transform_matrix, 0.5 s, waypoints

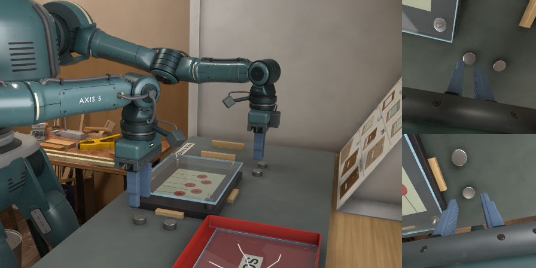R 461 -166 71, -1 0 -100, 0 -100 0, 38. L 632 173 70, -1 1 -100, 0 100 1, 16. Base. Camera 810 -882 431, -29 91 -28, 95 31 2
right matrix: 1.000 0.002 -0.012 0.461 0.002 -1.000 0.002 -0.166 -0.012 -0.002 -1.000 0.071; gripper: 0.038
left matrix: -1.000 -0.002 -0.006 0.632 -0.002 1.000 0.007 0.173 0.006 0.007 -1.000 0.070; gripper: 0.016
base: 0.000 0.000 0.000

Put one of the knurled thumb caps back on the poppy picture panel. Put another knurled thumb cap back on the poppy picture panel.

right matrix: 1.000 0.002 -0.012 0.460 0.002 -1.000 0.001 -0.165 -0.012 -0.001 -1.000 0.027
left matrix: -1.000 -0.002 -0.007 0.632 -0.002 1.000 0.006 0.173 0.007 0.006 -1.000 0.025; gripper: 0.040
